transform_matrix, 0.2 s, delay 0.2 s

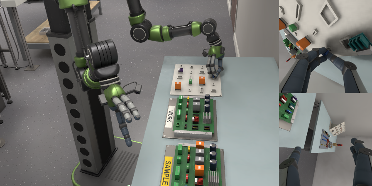R 460 -582 257, 67 -62 -41, 30 -28 91, 126, tips 0 -75 146, 12 74 147, -12 74 147. L 543 173 25, 9 -66 -75, 56 65 -51, 0, tips 0 8 145, 12 -7 147, -12 -2 145. Base. Camera 775 -1138 787, -37 75 -54, 91 40 -8
right matrix: 0.683 0.298 0.667 0.460 0.731 -0.280 -0.623 -0.582 0.001 0.913 -0.409 0.257; gripper: 0.126; thumb: 0.000 -0.075 0.146; index: 0.012 0.074 0.147; middle: -0.012 0.074 0.147
left matrix: -0.823 0.561 0.093 0.543 0.371 0.653 -0.660 0.173 -0.431 -0.509 -0.745 0.025; gripper: 0.000; thumb: 0.000 0.008 0.145; index: 0.012 -0.007 0.147; middle: -0.012 -0.002 0.145
base: 0.000 0.000 0.000

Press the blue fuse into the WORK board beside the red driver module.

right matrix: 0.683 0.298 0.667 0.460 0.731 -0.281 -0.622 -0.582 0.002 0.912 -0.410 0.257
left matrix: -0.823 0.561 0.093 0.543 0.371 0.654 -0.660 0.173 -0.431 -0.508 -0.746 0.020; thumb: 0.000 0.006 0.144; index: 0.012 -0.004 0.145; middle: -0.012 -0.003 0.146
